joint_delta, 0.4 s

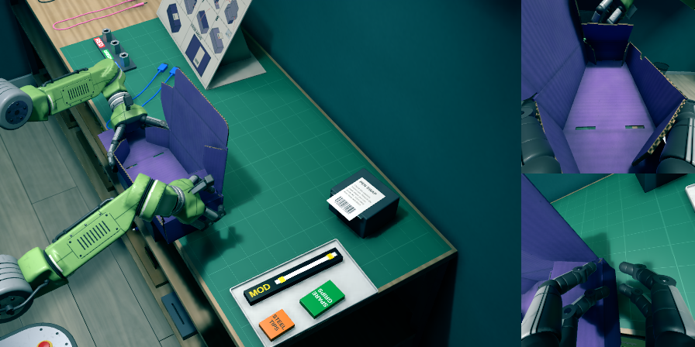R joints -2 -27 66 71 38 -81 122, 598 -119 887, 64 26 -72, 1 -94 -33, 32, tips 19 -24 146, 18 24 146, -18 24 146, -18 -6 140. L joints 21 22 29 26 113 -131 28, 556 141 834, 0 -94 -35, -100 0 0, 126, tips 18 91 135, 18 -90 136, -18 -80 142, -18 87 138. Torso joints 672. Base. Camera 205 -1008 2033, 35 58 -73, 86 -51 0

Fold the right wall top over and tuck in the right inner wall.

R372510465502223545551501i500501500m500500500r500444506 L488499498507485518497500t501492505i500513507m500500500r500493504 B500500500
